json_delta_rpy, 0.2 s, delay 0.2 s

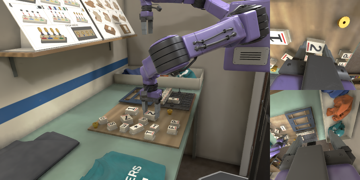R 597 -215 399, 0 0 -100, 0 -100 0, 94. L 424 191 39, 0 0 -100, -99 12 0, 55. Base. Camera 118 952 452, 43 -84 -33, -90 -44 -5

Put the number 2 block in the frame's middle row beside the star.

{"left": {"position": {"x": -1.3, "y": -5.3, "z": 12.7}, "rotation": {"roll": -0.1, "pitch": -0.1, "yaw": -3.8}, "grip": 0.49}}
